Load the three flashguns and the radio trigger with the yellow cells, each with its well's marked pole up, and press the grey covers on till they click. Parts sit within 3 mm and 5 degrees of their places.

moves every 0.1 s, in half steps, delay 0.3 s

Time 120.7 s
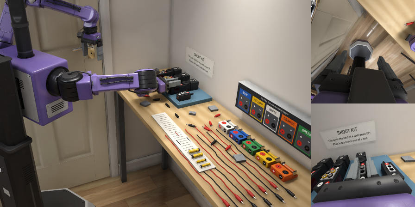C529 R532680649590504543543500410022e490636554 L419649654500600500581500442094e338574643

R513496326478502555500
R509500320475500559500
R508500317475500559500
R506502317475500559500
R508502315475500559500e410552366
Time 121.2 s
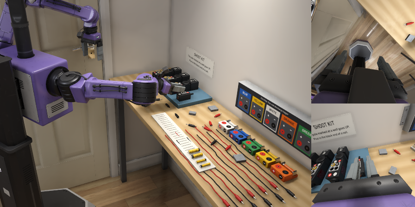C529 R536678621585536539542501409022e489633523 L419649653500600500581500442094e338574643

R508504315475500561500e417546399
R510504314475500561500
R510512314473502561500
R511522312473502561500
R511538312473502561500
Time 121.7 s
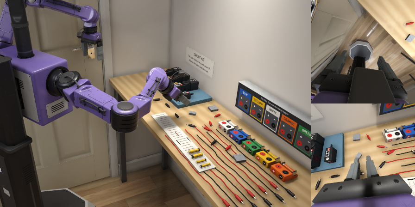C529 R538679585563572529541501409022e474643492 L419649653500600500581500442094e338574643

R514550314473502561500
R519558321473502559500
R526560334474502557500
R530554359477502549500
R530546389480502540500
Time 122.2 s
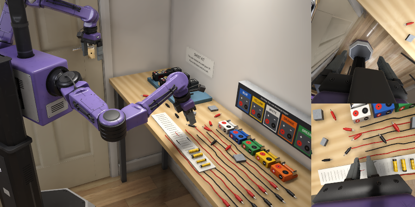C529 R540685549530594514539501408022e464646484 L419649653500600500581500442094e338574643

R523532424486502526500
R515520454492502515500
R507510477495502507500
hold
hold
